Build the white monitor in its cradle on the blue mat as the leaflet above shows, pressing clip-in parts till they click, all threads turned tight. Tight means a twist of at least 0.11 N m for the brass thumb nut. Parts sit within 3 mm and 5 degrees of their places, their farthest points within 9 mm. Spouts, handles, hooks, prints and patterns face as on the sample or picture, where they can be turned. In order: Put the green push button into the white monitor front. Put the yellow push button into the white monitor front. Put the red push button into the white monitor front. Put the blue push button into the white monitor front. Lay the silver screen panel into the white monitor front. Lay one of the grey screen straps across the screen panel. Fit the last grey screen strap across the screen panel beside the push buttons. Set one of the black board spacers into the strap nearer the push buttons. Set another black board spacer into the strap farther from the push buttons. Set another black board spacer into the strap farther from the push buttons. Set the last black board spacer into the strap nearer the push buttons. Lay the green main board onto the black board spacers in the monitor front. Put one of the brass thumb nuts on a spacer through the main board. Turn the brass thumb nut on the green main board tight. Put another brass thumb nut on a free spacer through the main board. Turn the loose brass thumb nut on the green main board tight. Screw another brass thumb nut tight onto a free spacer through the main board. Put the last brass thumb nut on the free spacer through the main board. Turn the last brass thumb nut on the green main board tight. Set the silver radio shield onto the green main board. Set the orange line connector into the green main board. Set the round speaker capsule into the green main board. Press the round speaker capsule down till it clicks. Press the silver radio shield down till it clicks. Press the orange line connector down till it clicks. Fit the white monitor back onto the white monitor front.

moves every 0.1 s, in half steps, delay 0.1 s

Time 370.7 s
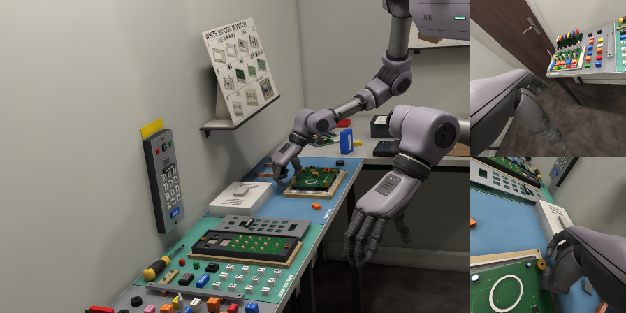C518 R526673691500600501409500459008t514530609i522562610m505544574r489540566l473538560e624600716 L551625478500600500593500536096t515512623i526395624m505394625r484394622l460398603e639593530

Rt502500500
hold
Rt503501499
hold
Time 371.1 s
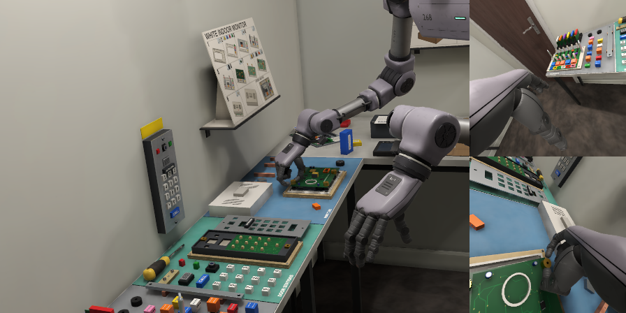C518 R528673690500600501409500459010t514528609i522562610m505544574r489540566l473538560e626600716 L551625478500600500593500536096t515512623i526395624m505394625r484394622l460398603e639593530

R501500490
R503500475t502503499
R516500478t503504499
R532500502
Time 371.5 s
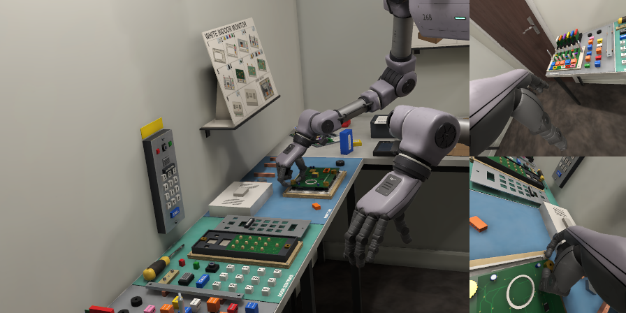C518 R530673687500600500409500459009t516529608i522562610m505544574r489540566l473538560e627601714 L551625478500600500593500536096t515512623i526395624m505394625r484394622l460398603e639593531

R527500527
R501500526t500501500
R481500522t498499500
R482500534i500499499
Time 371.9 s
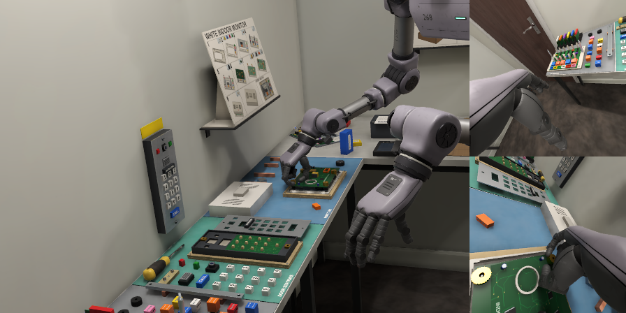C518 R531673691500600500409500459008t517531608i522564610m505544574r489540566l473538560e628598718 L551624477500600500593500536096t515512623i526395624m505394625r484394622l460398603e639593530

R481500528
R469502496i500497499
R470500471i500499500
R499500472
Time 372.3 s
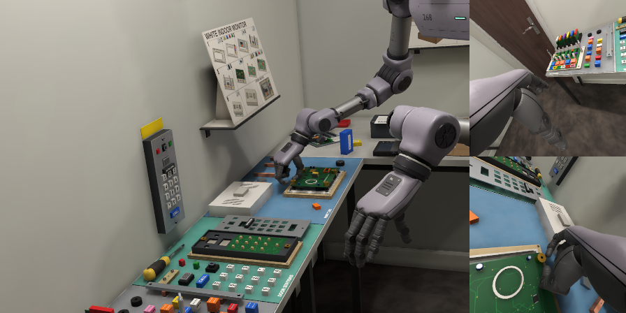C518 R526673692500600500409500459008t515530608i522562610m505544574r489540566l473538560e623599717 L551625478500600500593500536096t515512623i526395624m505394625r484394622l460398603e639593531

R519500478
R520502467t502500501
R521502473
R532500502
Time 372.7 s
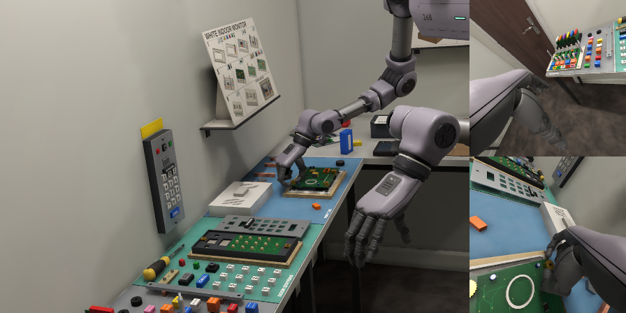C518 R530673687500600500409500459010t514528609i522562610m505544574r489540566l473538560e627601714 L551625478500600500593500536096t515512623i526395624m505394625r484394622l460398603e639593531

R527502525t502503500
R501500528
R481500524t501501500
R482500534
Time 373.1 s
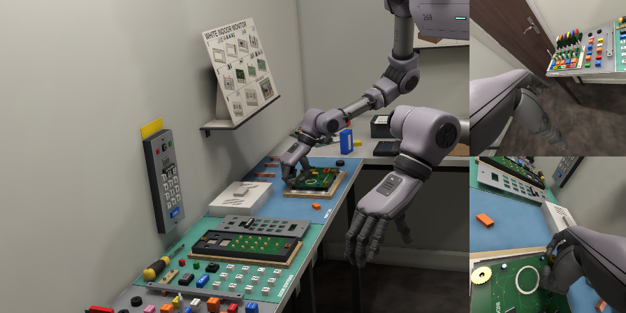C518 R531673691500600500409500459008t516531609i522564610m505544574r489540566l473538560e628598718 L551624477500600500593500536096t515512623i526395624m505394625r484394622l460398603e639593530

R481500526t499499499
R469502496t499499500
R470500471
R499500472
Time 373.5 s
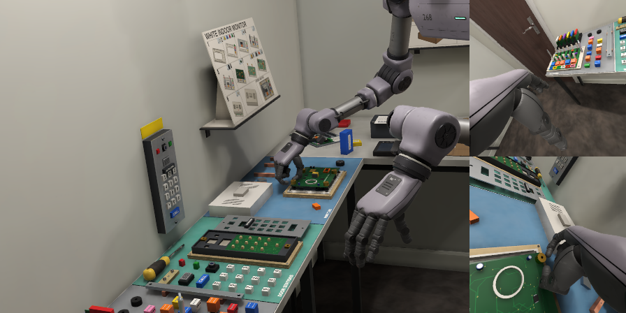C518 R526673692500600500409500459008t516530608i522563610m505544574r489540566l473538560e623599717 L551625478500600500593500536096t515512623i526395624m505394625r484394622l460398603e639593531

R518500486
R515500490
hold
hold
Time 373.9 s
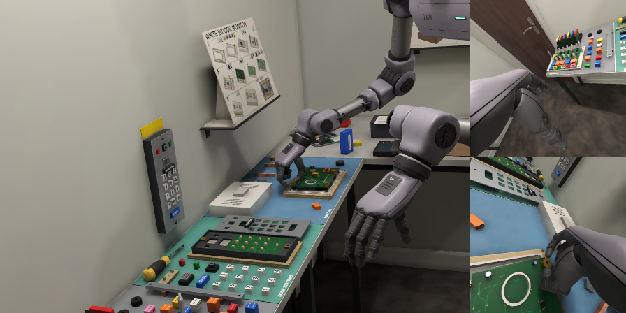C518 R528673690500600501409500459010t514528609i522563610m505544574r489540566l473538560e626600716 L551625478500600500593500536096t515512623i526395624m505394625r484394622l460398603e639593530

Rt503502499
R501502490t503500499i500502500
R505502475
R516500478t503501499
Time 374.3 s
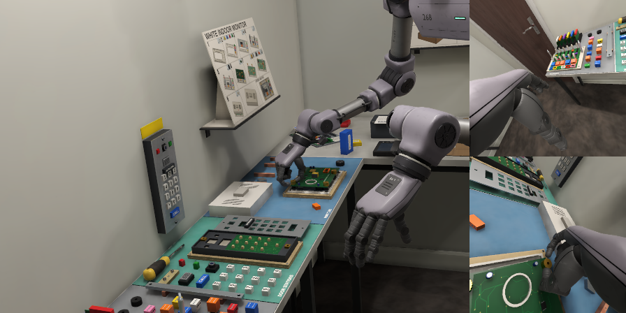C518 R529673689500600501409500459012t515527608i522564610m505544574r489540566l473538560e626600714 L551625478500600500593500536096t515512623i526395624m505394625r484394622l460398603e639593530

R532500502
R527500525
R501500528t499500500
R481500522
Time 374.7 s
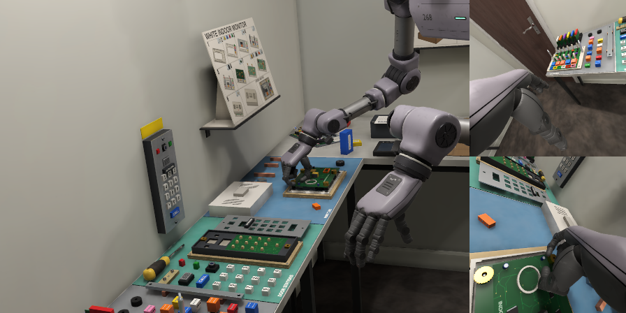C518 R533673691500600500409500459011t517528608i523566610m505544574r489540566l473538560e629599717 L551625478500600500593500536096t515512623i526395624m505394625r484394622l460398603e639593530

R482500532
R481500526
R467502496i500498499
R470500471
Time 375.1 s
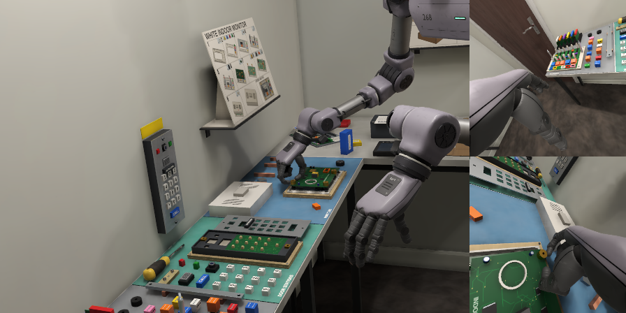C518 R527673694500600501409500459011t516528608i523565610m505544574r489540566l473538560e624598719 L551625478500600500593500536096t515512623i526395624m505394625r484394622l460398603e639593531

R499500472
R521500477
R520500467t501501500
R519500478
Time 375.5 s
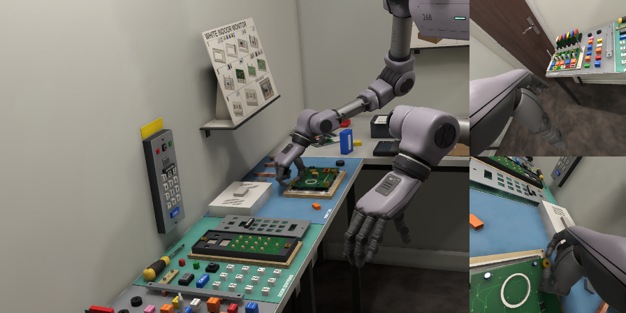C518 R529673688500600501409500459013t514526608i522564609m505544574r489540566l473538560e626601714 L551625478500600500593500536096t515512623i526395624m505394625r484394622l460398603e639593531

R533500504
R527500527t501502500
R501500528t501500500
R479500525
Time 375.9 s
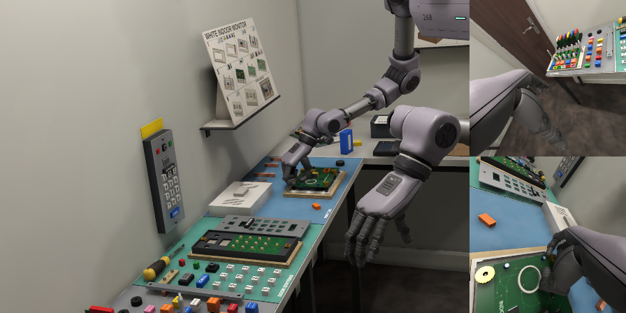C518 R533673690500600500409500459011t516529608i523565609m505544574r489540566l473538560e629599717 L552625477500600500593500536096t515512623i526395624m505394625r484394622l460398603e639593530

R480500537i500499500
R481500524
R469500494
R471500473t499500500
